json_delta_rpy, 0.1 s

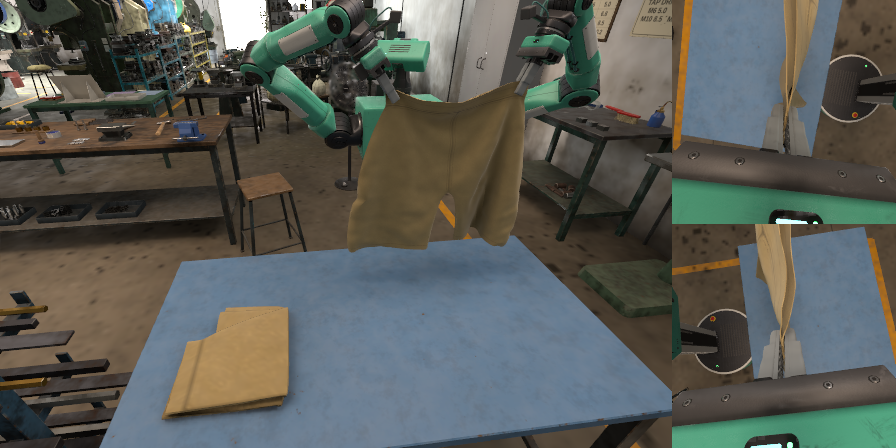R 522 -158 1388, 7 57 -82, 100 0 8, 4. L 521 168 1394, 8 -38 -92, -100 -1 -9, 4. Base. Camera 1361 -388 1564, -84 8 -54, 11 99 -1

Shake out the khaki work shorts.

{"right": {"grip": 0.05}, "left": {"grip": 0.05}}
